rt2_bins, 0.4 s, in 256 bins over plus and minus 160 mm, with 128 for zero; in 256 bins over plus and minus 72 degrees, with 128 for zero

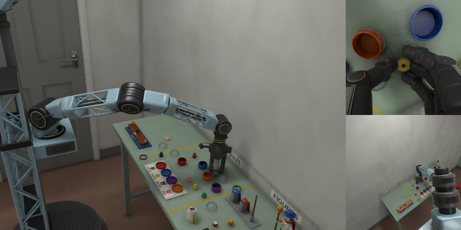R 834 -415 24, 0 1 -100, 59 81 1, 21, tips 0 -23 175, 30 6 176, 0 22 178, -30 7 176. Base. Camera 14 -1658 1138, 36 80 -47, 92 -40 2

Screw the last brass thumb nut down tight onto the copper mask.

0 122 137 159 126 126 144 244 128 128 128 128 128 128 128 128 128 128 128 128 128 128 128
